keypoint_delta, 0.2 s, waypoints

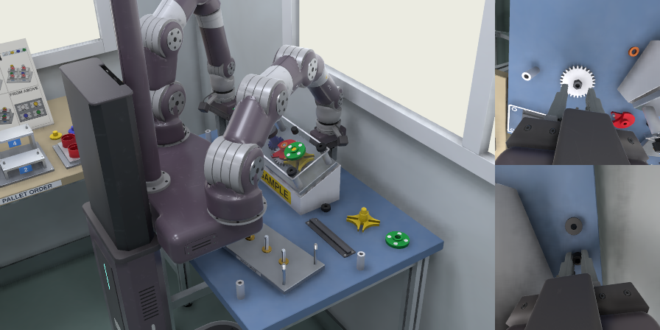R 188 984 1524, 0 100 1, 86 -1 51, 17. L -103 924 1623, 1 100 0, 66 0 -75, 36. Base. Camera 998, -2 54 84, 100 4 0

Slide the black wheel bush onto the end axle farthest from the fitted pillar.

R499500500515500509487500492 L500500500500500500500500500 B500500500
